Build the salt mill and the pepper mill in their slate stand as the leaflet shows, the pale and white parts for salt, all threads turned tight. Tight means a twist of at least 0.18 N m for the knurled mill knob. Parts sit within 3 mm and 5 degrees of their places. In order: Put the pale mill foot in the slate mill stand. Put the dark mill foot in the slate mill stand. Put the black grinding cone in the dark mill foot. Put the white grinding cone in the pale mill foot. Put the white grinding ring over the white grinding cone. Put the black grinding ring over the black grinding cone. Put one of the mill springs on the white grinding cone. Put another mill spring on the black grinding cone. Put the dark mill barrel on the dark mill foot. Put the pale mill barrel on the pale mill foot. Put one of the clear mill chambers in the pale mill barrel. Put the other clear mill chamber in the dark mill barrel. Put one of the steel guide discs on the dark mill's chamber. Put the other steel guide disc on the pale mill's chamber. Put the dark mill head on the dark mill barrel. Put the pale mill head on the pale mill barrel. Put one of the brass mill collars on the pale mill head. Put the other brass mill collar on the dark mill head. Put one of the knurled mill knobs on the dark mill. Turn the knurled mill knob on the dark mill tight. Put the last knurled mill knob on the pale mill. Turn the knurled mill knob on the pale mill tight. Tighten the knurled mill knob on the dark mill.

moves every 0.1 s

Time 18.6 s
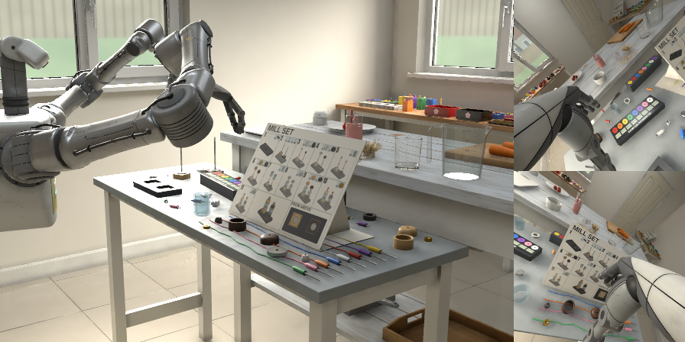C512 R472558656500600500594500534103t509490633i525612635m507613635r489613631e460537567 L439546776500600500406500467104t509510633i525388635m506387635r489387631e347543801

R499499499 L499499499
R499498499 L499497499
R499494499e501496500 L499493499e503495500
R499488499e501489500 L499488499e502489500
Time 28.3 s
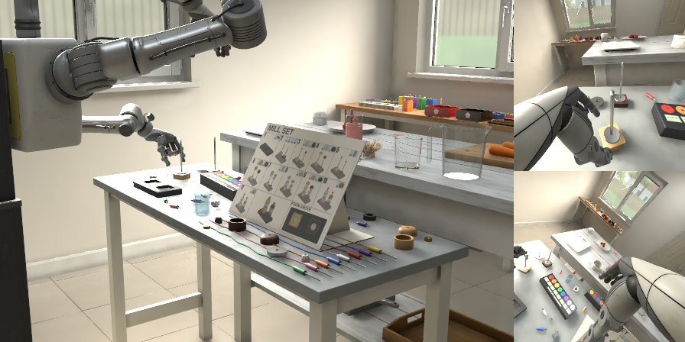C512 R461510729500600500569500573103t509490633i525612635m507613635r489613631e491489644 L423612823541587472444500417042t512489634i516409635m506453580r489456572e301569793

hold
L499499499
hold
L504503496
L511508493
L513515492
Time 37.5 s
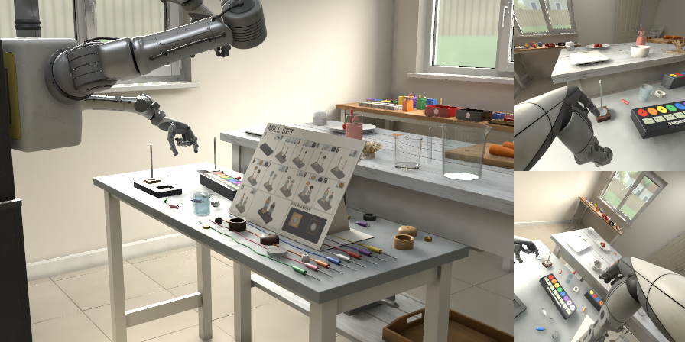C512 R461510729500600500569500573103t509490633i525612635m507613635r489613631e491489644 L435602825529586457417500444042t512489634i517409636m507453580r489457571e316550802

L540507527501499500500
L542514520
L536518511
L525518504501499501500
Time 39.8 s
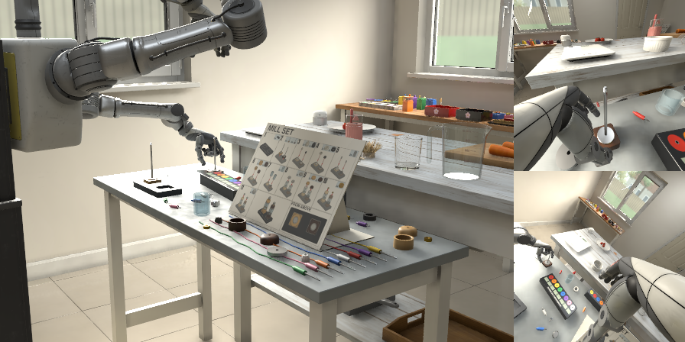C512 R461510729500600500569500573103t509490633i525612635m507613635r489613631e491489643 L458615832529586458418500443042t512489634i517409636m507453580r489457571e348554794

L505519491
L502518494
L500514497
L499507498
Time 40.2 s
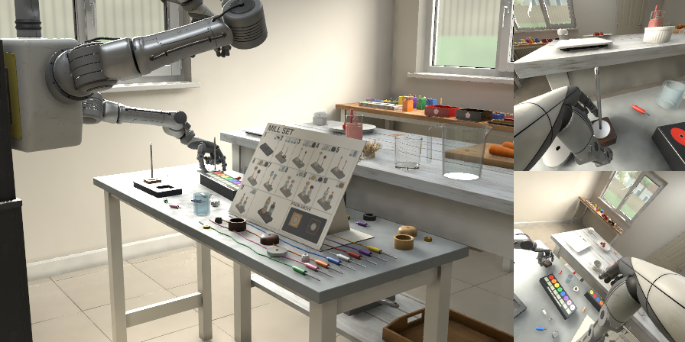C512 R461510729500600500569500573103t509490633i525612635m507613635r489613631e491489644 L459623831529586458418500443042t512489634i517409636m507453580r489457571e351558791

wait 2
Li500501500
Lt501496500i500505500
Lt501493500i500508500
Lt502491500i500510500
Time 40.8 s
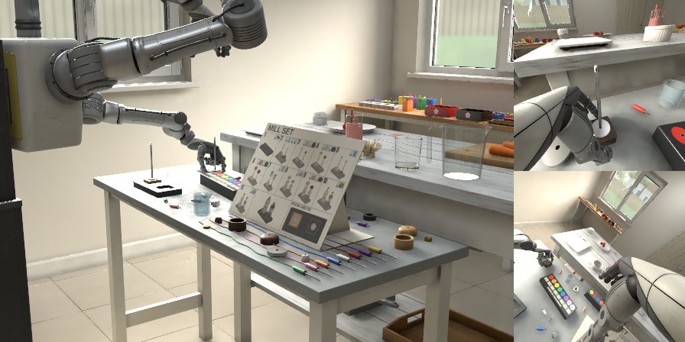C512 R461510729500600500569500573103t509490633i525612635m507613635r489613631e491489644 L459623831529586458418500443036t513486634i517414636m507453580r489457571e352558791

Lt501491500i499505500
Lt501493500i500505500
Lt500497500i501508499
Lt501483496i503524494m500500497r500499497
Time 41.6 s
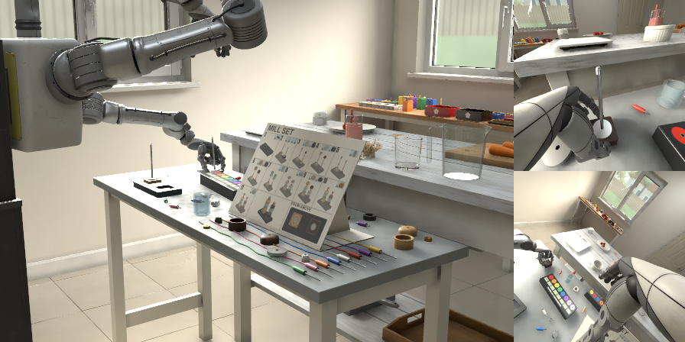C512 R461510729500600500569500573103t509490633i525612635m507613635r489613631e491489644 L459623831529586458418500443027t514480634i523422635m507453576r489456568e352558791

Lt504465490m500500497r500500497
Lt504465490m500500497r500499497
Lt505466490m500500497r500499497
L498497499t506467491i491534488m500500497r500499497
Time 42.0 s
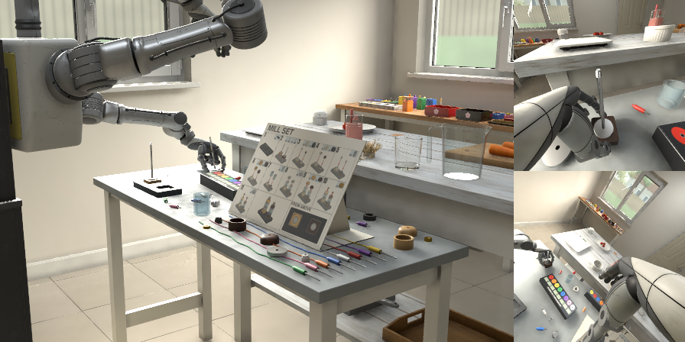C512 R461510729500600500569500573103t509490633i525612635m507613635r489613631e491489644 L459623831529586458418500443026t514480634i530423635m507453572r489456563e352558791

L499488499t507468491i491533488m500500497r500499498e501492503
L498478498500501500500t508468491i495533488m500499498
L492476492500508500500t508472493i501528491m500499498r500498499
L485481483500515500500t508477495i500523494m500499499
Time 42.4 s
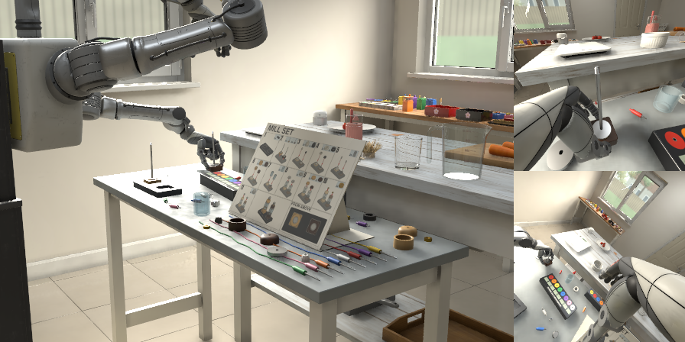C512 R461510729500600500569500573103t509490633i525612635m507613635r489613631e491489643 L459617830528586458417500444028t513481634i518421635m507452569r489454561e348554794

L478486475500519500500t508480496i500520495m500499499
L474487469499520500500t508483497i501517496
L470488464499521500500t507485498i501515497
L469489461499521500500t507485498e476501506
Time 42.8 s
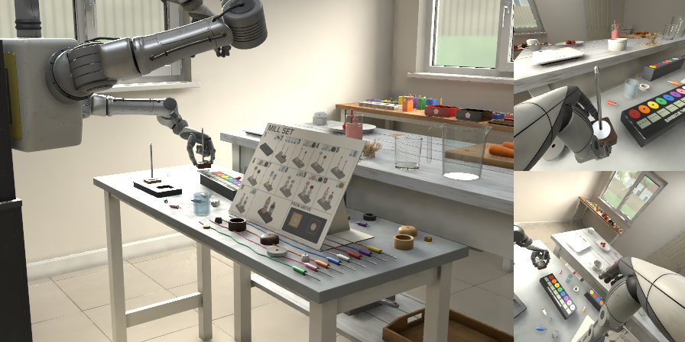C512 R461510729500600500569500573103t509490633i525612635m507613635r489613631e491489643 L448611818515586452404500471029t513481634i515421635m507451567r489453560e338554797

L470490461499521500500t507480497i502519496e480499505
L473490462499520500500t508478496i503520496e485498504
L477490463499520500500t507477495i503522495
L479491463499521500500t507478496i503522495
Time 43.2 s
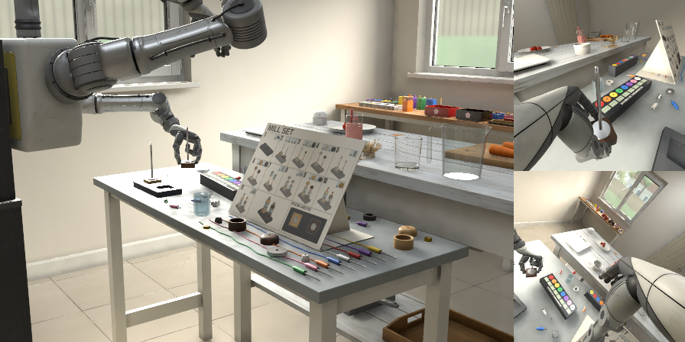C512 R461510729500600500569500573103t509490633i525612635m507613635r489613631e491489643 L436608802501586450400500499029t513481634i515420635m507451567r489453560e328554800

L483492464499521500500t507479496i503521495
L485494466499521500500t507480496
L487498466499520501500t506480496
L488501466499520501500t506479496
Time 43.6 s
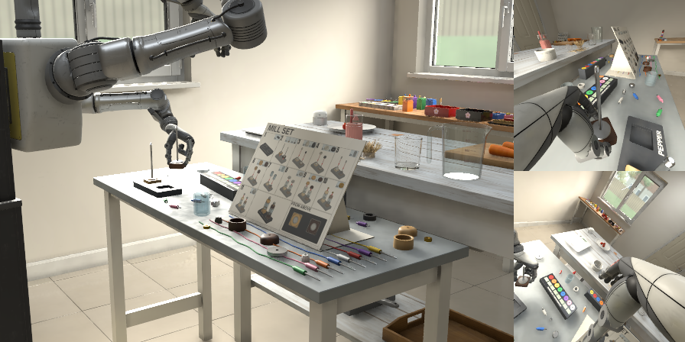C512 R461510729500600500569500573103t509490633i525612635m507613635r489613631e491489644 L430606790488586451403500525029t513481634i515420635m507451567r489453560e328554799

L489503466499521500500t506479496
L490505467500521500500t506479496e517502496
L491507468500520500500t506479496
L492508470500520500500t506479496
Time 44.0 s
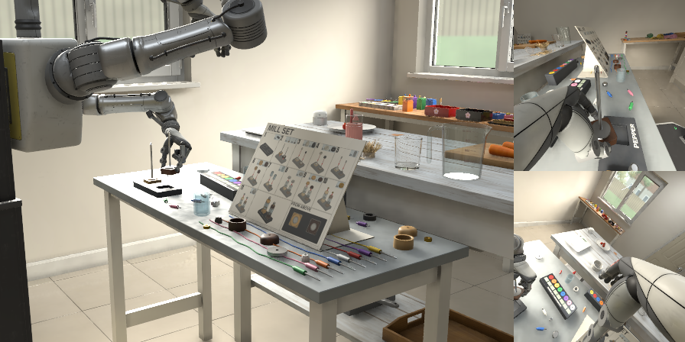C512 R461510729500600500569500573103t509490633i525612635m507613635r489613631e491489644 L424609775472586458416500555029t513481634i515420635m507451567r489453560e333556798

L493509474499520500500t505479496
L494509477499520501500t505479496
L496509483500518501500t505479496
L498507489500515500500t505479496
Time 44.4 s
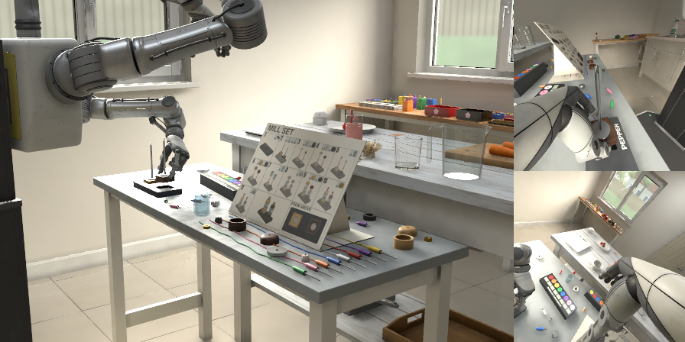C512 R461510729500600500569500573103t509490633i525612635m507613635r489613631e491489644 L422612766462586465433500574029t513481634i515420635m507451567r489453560e341558795

L498505495500510500500
L498502497500505500500
hold
L499499499
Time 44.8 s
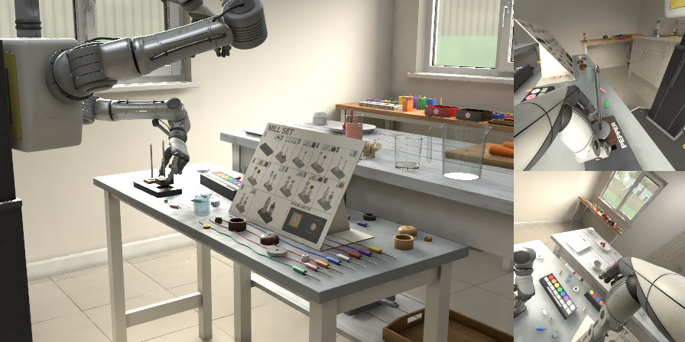C512 R461510729500600500569500573103t509490633i525612635m507613635r489613631e491489644 L421614764458586470443500582029t513481634i515420635m507451567r489453560e345558793

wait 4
L499499500
hold
L499499500
L499499500
hold
hold
L500501502501500498500t503480496i504522495
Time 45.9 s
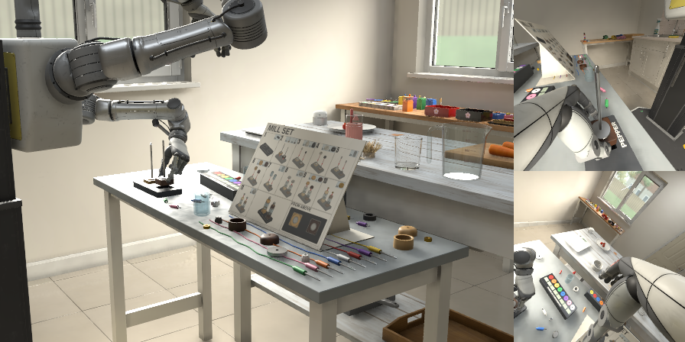C512 R461510729500600500569500573103t509490633i525612635m507613635r489613631e491489644 L421615765458586470443500582029t513481634i515420635m507451567r489453560e345559793

L502503504502499496500
L501505503t502479496
L500506501501499498500t503479496i503523495
L499506499t502478495i502523494
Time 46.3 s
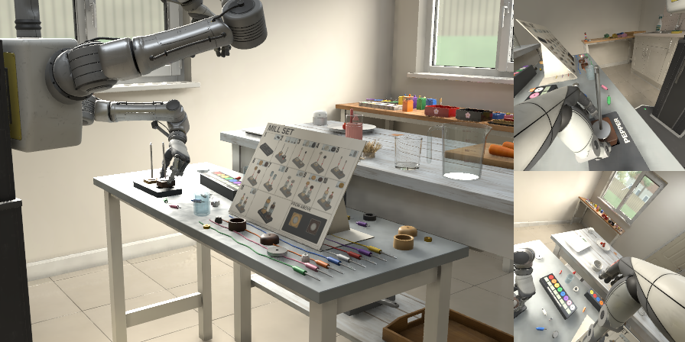C512 R461510729500600500569500573103t509490633i525612635m507613635r489613631e491489644 L422617766462588471442501581029t513481634i517421636m507451567r489453560e344560793

L499505499t502478495i502523494
L499505499t502479496
L499505500t502479496i503522495
L499504500t502480496
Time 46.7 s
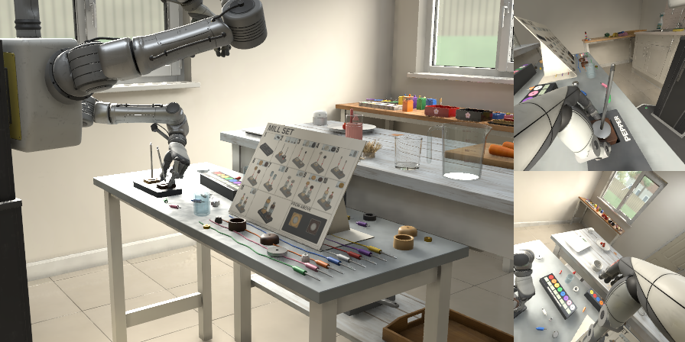C512 R461510728500600500569500573103t509490633i525612635m507613635r489613631e491489644 L422619766462588472441501581029t513481634i516421635m507451567r489453560e344561792

Lt502480496
Lt502480496i503521495
Lt502480496i503522495
Lt502479496
Lt502478496i503524494
Lt502478496
L499500501t502478496
L498499501t502478496
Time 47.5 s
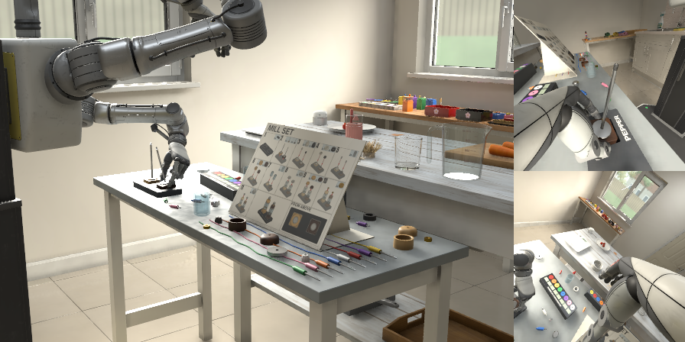C512 R461510728500600500569500573103t509490633i525612635m507613635r489613631e491489644 L422619766462588472441501581029t513481634i517421636m507451567r489453560e344561792

L498500501t502477495
L498502501t502478495
Lt502478496
Lt502479496
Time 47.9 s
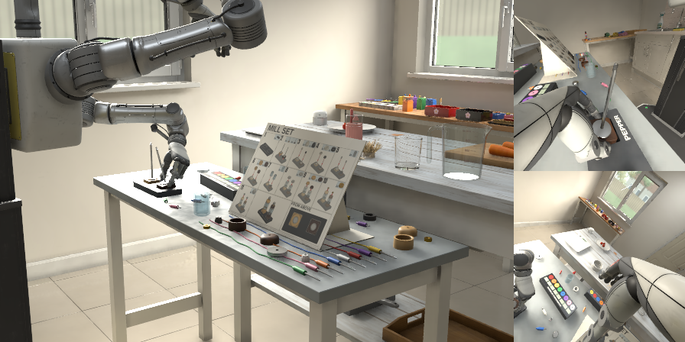C512 R461510728500600500569500573103t509490633i525612635m507613635r489613631e491489644 L422619766462588472441501581028t514480634i517420636m507451567r489453560e344561792

Lt502479496
Lt502479496
Lt502479496
Lt502479496
Lt502479496
L497500500t502479496
L497499500t502479496
L497500499t502479496
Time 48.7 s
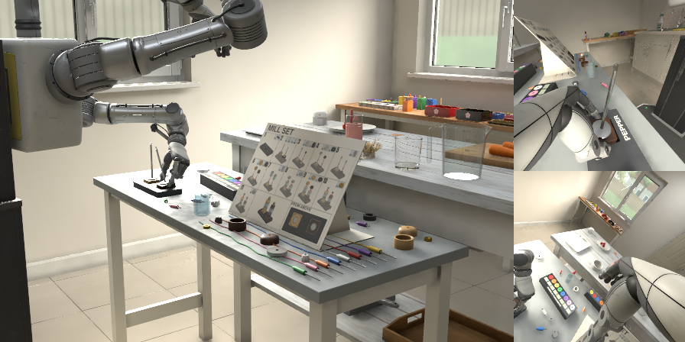C512 R462510729500600500569500573103t509490633i525612635m507613635r489613631e491489644 L422619766462588472441501581028t514480634i517420636m507451567r489453560e344561792

L497501499t502479496i502524494
L497502499t502479496
Lt502479496
Lt502479496
Lt502479496
Lt502479496
Lt502480496i503523494
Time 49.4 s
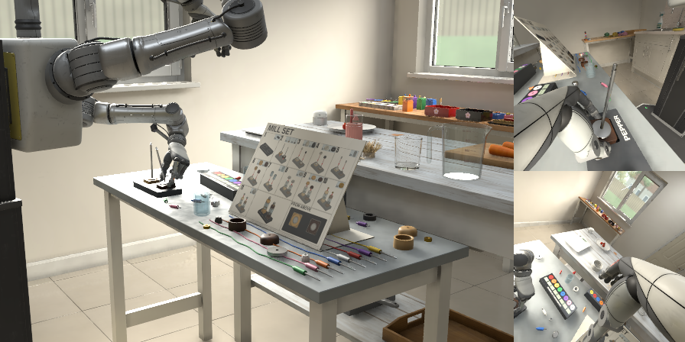C512 R461510728500600500569500573103t509490633i525612635m507613635r489613631e491489644 L422619766462588472442501581028t514480634i516420636m507451567r489453560e343561792

Lt502480496
L497500499t501480496
L497498499t501479496i502524494
L497500498t502477495i503525493
L497502498t502477495i503525493
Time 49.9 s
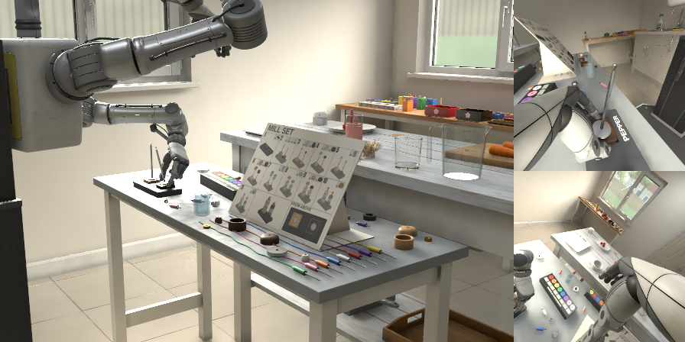C512 R461510729500600500569500573103t509490633i525612635m507613635r489613631e491489644 L422619765462588472442501581028t513481634i517421636m507451567r489453560e343561793

Lt502478496
Lt502477495
Lt502477495
Lt502477495
Lt502477495i502525493
Lt502476495
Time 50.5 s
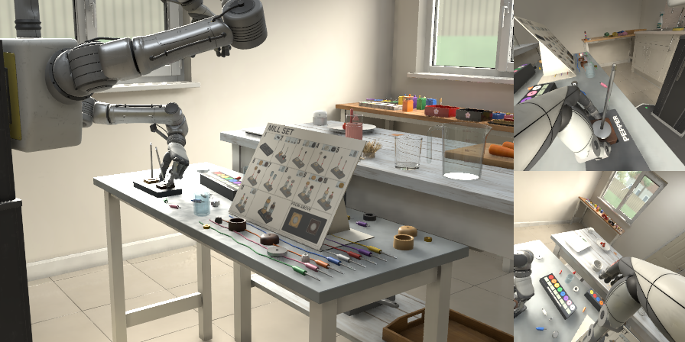C512 R461510728500600500569500573103t509490633i525612635m507613635r489613631e491489644 L421619765462588472442501581029t513481634i516421635m507451567r489453560e343561792

Lt502476495
L499500500499500501500t502477495
L499498500498500502500t502477495
L499498500498500503500t502478496i503524494
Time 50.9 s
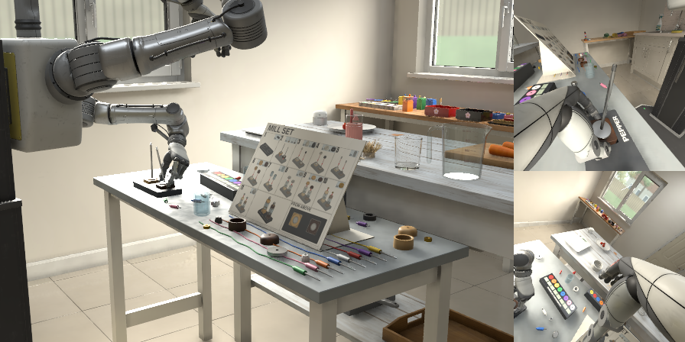C512 R461510728500600500569500573103t509490633i525612635m507613635r489613631e491489644 L421619765460587471442501581029t513481634i516421635m507451567r489453560e344561792

L499497499497500503500t502478495
L499497499497499504500t502477495
L499498499497499505500t501478495i503523494
L499500500497500504500t501478496
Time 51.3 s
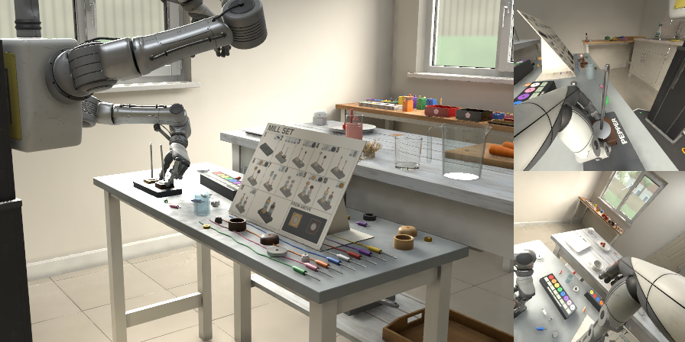C512 R461510729500600500569500573103t509490633i525612635m507613635r489613631e491489644 L421619765455583467441501581029t513481634i516421635m507451567r489453560e347561791

L499501500498500504500t501479496
L500502500498500504500t501478496
L500503500498500503500t501478496
L500503500497500503500t501478495
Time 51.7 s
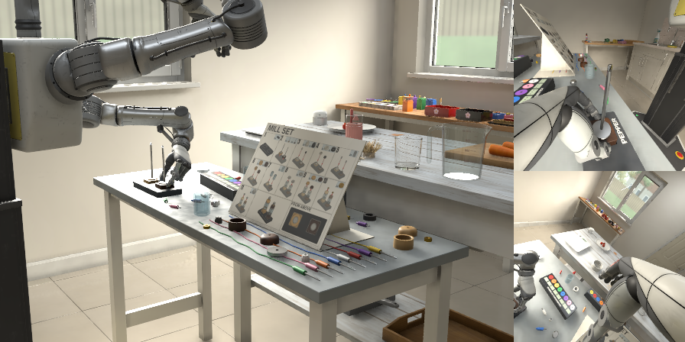C512 R461510728500600500569500573103t509490633i525612635m507613635r489613631e491489644 L421619765451579464441500581029t513481634i516421635m507451567r489453560e350561790

L500503500497500503500t501478496
Lt501478496
L499503500500500501500t501477495i503524494
Lt501477495e505498499
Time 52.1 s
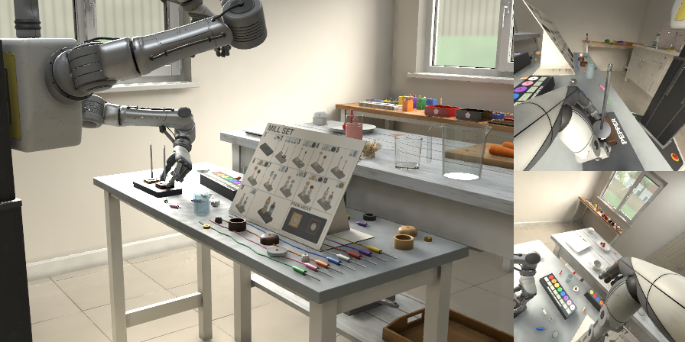C512 R461510728500600500569500573103t509490633i525612635m507613635r489613631e491489644 L422620765448577463441499581029t513481634i516421635m507451567r489453560e353561788

Lt501477495
L498502500499500499500t501477495
Lt501477495
Lt501477495
Lt501477495
L499500499t501477495
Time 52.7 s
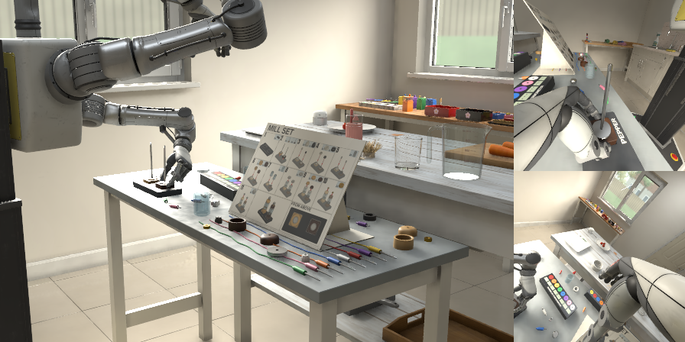C512 R461510728500600500569500573103t509490633i525612635m507613635r489613631e491489644 L422620765448577463441499581029t513481634i516421635m507451567r489453560e353560789

L499499499t500483497i502519496
Lt500494499i501506499
Lt500501500i500499500
hold
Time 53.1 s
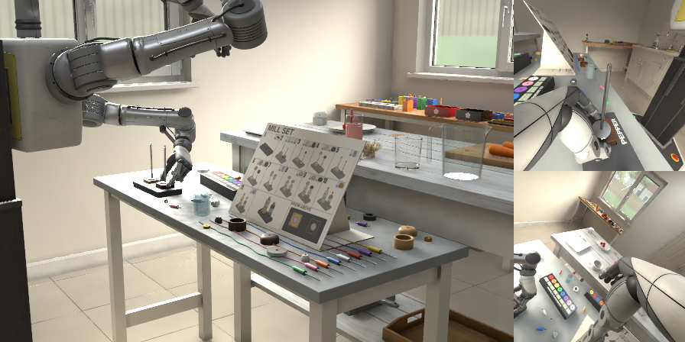C512 R461510729500600500569500573103t509490633i525612635m507613635r489613631e491489644 L422619765448577463441500581030t513482634i516419636m507451567r489453560e353560789

Lt500501500
Lt500501500i500499500
Lt499503500i500498500
Lt499507500i500492500m500501504r500502503
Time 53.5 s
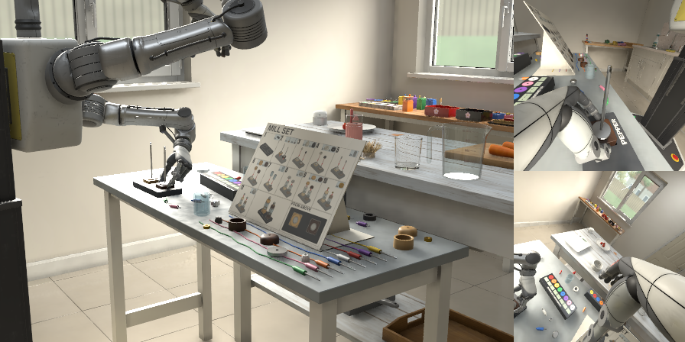C512 R461510728500600500569500573103t509490633i525612635m507613635r489613631e491489644 L422619765448577462441500581032t513483634i516418636m507451567r489453560e353560789

Lt498511500i500491500m500502507r500503507
Lt498511500m500502508r500503507
L499500500t499509500m500500507r500501506
Lt499506500m500500505r500500504
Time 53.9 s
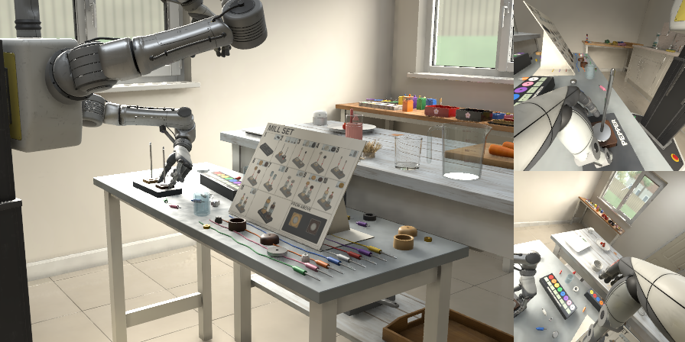C512 R461510728500600500569500573103t509490633i525612635m507613635r489613631e491489644 L422619765448577463441500581044t512492634i516409636m507453576r489456568e353560789

L499498501r500500503
L503489503m500500502
L508478505t500501500i500501500
L515467505500496499500t501494500i500505500
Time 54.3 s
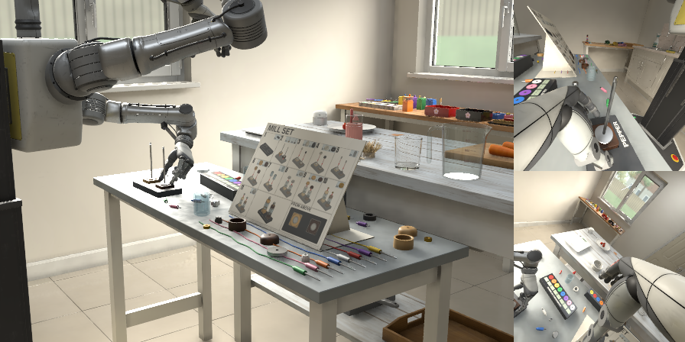C512 R461510729500600500569500573103t509490633i525612635m507613635r489613631e491489644 L424615767449577462441500581049t511496634i516409636m507453580r489456571e354558789

L521463500501492499500t502490500i500508500
L527467488501488498500t502489500i500510500
L533475474502486498500t502489501i500510500e506492500
L534483464502484498500t501491501i500506500e506496499
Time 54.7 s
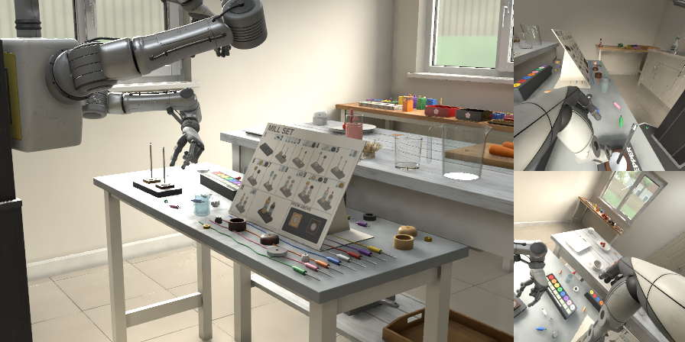C512 R461510729500600500569500573103t509490633i525612635m507613635r489613631e491489644 L434603764455579457431500573033t513485634i516419636m507453580r489456571e356553791

L534487458502484498500t501492500i500505500
L530490455502484498500t501493500
L527491452502483498500t500494499i501512498m500500499r500500499
L522492449502482497500t500501500i500501500m499500500r500500501
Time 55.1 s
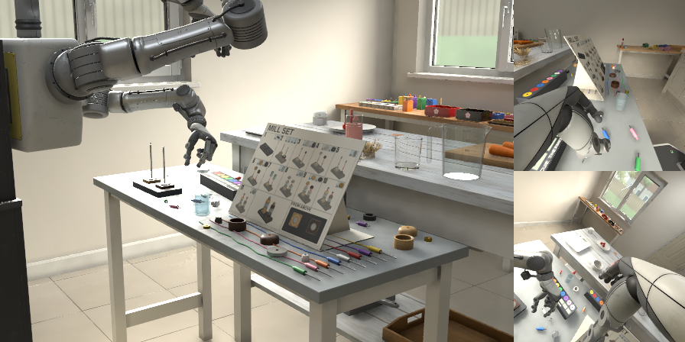C512 R461510728500600500569500573103t509490633i525612635m507613635r489613631e491489644 L450598744468581451415499553018t514474634i517427635m507453580r489456571e358553790

L518492447502482497500t500499500r500500501
L515495446503483498500m500500501e505502496
L514499445503483498500
L514503444502484498500
